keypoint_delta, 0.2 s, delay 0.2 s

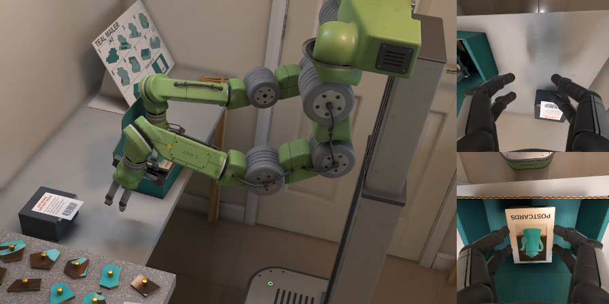R -144 1075 1358, 0 100 0, -29 0 -96, 68, tips 19 -45 146, 18 40 146, -18 40 146, -18 -44 146. L -208 1011 1113, -26 94 22, -30 14 -94, 59, tips 19 37 147, 18 -38 147, -18 -37 147, -18 38 146. Base. Camera 1135, 5 61 79, 100 -7 0

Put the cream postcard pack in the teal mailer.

R494522502495501486504501515t500510499i500486498m500486498r500516499 L500500500499500496502499504t500499500i500501500m500500501r500500500 B500500500
